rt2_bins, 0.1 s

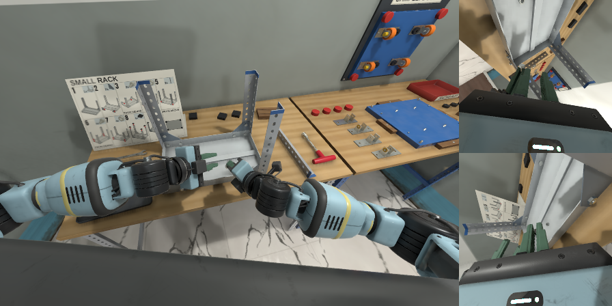R 487 27 117, 74 51 -44, -12 -55 -83, 6. L 475 86 156, 69 -52 -51, 66 16 73, 22. Base. Head 5 49. Camera 142 6 575, 66 5 -75, 8 -100 0

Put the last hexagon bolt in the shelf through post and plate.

0 132 125 130 146 134 123 254 131 121 124 126 129 125 204 128 128 128 128 128
